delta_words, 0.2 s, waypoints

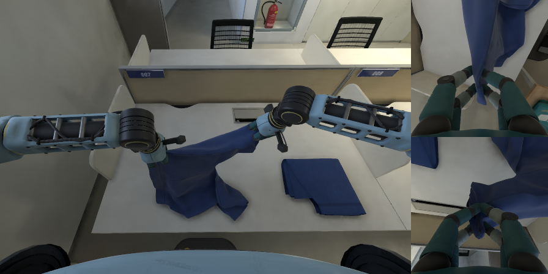R 191 484 354, -7 94 34, -97 1 -23, 0, tips 19 -2 131, 19 6 132, -19 8 130, -19 -9 130. L -148 484 264, -5 96 26, 20 26 -94, 0, tips 19 -1 129, 19 -14 134, -19 -8 133, -19 8 133. Base. Head 0 55. Camera 1572, 0 82 57, 100 0 0

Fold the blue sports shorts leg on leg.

R left 1 near 7 tipaway 0 open 1t500529479i500458463m500464471r500537472 L left 1 up 1 near 7 tipaway 0t500474481i500549461m500543463r500457464 B504500500 E500500
